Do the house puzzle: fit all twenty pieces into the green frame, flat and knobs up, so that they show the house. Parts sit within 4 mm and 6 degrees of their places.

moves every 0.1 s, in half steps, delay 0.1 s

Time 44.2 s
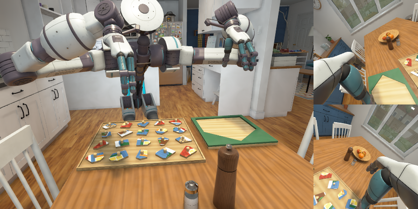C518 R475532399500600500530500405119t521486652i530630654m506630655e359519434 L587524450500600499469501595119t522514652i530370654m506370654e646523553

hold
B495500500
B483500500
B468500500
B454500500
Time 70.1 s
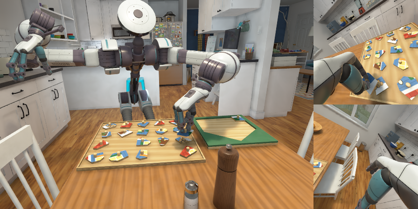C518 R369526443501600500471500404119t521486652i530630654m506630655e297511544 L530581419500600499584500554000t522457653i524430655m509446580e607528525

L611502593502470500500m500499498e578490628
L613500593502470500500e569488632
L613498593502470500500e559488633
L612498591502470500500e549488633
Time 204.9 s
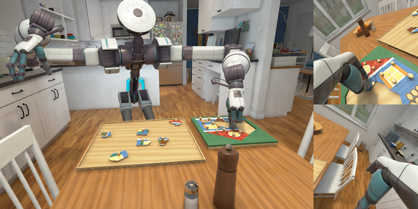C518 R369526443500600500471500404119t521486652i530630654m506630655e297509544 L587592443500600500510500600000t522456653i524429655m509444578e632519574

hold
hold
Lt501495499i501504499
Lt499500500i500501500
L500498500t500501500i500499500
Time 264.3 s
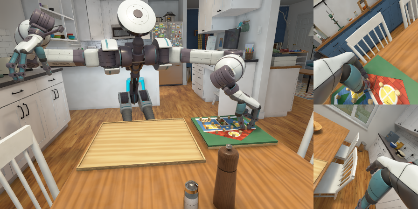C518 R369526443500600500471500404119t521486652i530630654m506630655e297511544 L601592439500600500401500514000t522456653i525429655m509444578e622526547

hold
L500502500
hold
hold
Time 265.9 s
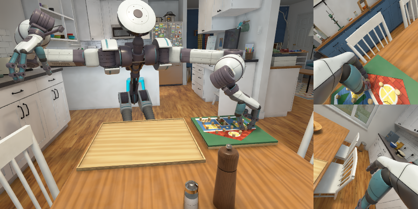C518 R369526443500600500471500404119t521486652i530630654m506630655e297510544 L601592439500600500401500514006t522460654i524424655m509444579e622526547

L502458500t500502500m500501506
L504440501500504500500m500501509e505470507
L509428506500512500500m500500506
L527422524500534502500m500500506
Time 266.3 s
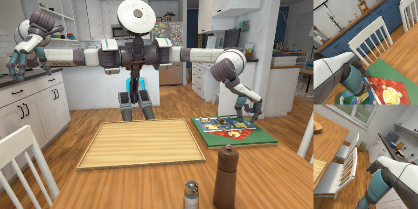C518 R369526443500600500471500404119t521486652i530630654m506630655e297510544 L602582439500600500401500516011t522464653i524420655m509446588e623523548

L546422538500558502500
L565424555500578502500m500500502e548470642
L570426562500588502500e544478661
L570428560498588502500e533486655
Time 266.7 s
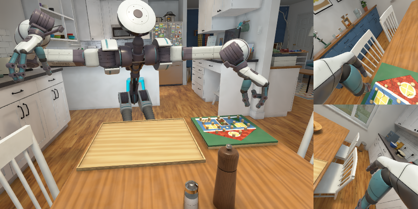C518 R369526443501600500471500404119t521486652i530630654m506630655e297511544 L612566448501600501418500557011t522464653i524420655m509446592e630516567

Re500500500 L565432553499582504500e518490631
L553442543499566504500e510492596
L542452531496550503500
L526474522498532502500
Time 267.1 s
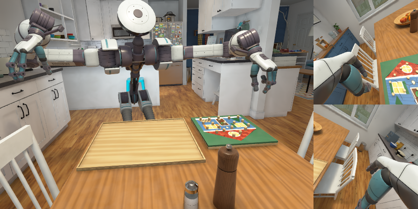C518 R369526443501600500471500404119t521486652i530630654m506630655e297510544 L624552458501600500459500591011t522464653i524420655m509446593e635513593

L514486510500516502500
L505496503500506502500
hold
hold
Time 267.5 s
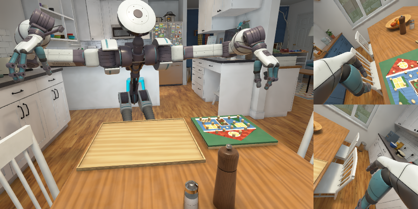C518 R369526443500600500471500404119t521486652i530630654m506630655e297511544 L627549460500600500470500595011t522464653i524420655m509446593e635513598

hold
L502500500
hold
hold
hold
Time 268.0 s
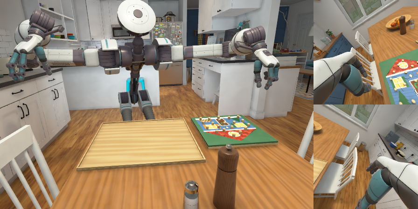C518 R369526443500600500471500404119t521486652i530630654m506630655e297511544 L627549460500600500469500595011t522464653i524420655m509446593e635513598

hold
hold
hold
hold
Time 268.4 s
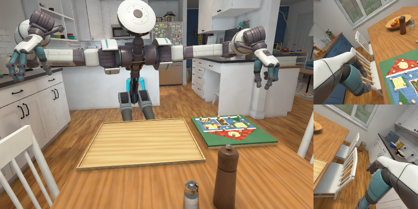C518 R369526443500600500471500404119t521486652i530630654m506630655e297511544 L627549460500600500469500595011t522464653i524420655m509446593e635513598

hold
hold
hold
hold
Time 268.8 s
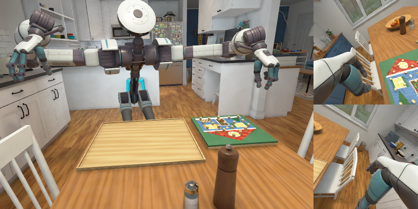C518 R369526443500600500471500404119t521486652i530630654m506630655e297511544 L627549460500600500469500595011t522464653i524420655m509446593e635513598

done
